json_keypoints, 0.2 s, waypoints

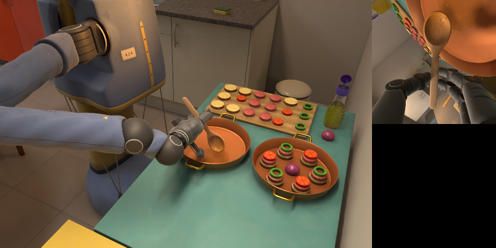R 626 -195 123, -32 91 -27, -63 -42 -65, 12, tips 0 -17 176, 15 17 178, -15 18 178. Base. Camera 1136 -894 729, -51 63 -59, 78 62 0
{"arm": {"points": [664.7, -304.1, 154.9, 636.2, -188.5, 133.1, 616.2, -201.7, 112.4], "thumb": [0.0, -16.7, 175.9], "index": [15.2, 17.3, 178.0], "middle": [-15.2, 17.6, 177.9]}, "base": [0.0, 0.0, 0.000]}

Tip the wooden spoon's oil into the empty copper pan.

{"arm": {"points": [664.6, -303.4, 155.5, 632.6, -190.4, 128.9, 620.0, -198.8, 115.8], "thumb": [0.0, -3.7, 170.5], "index": [15.2, 7.5, 174.3], "middle": [-15.2, 6.8, 174.2]}, "base": [-0.1, -0.2, 0.001]}
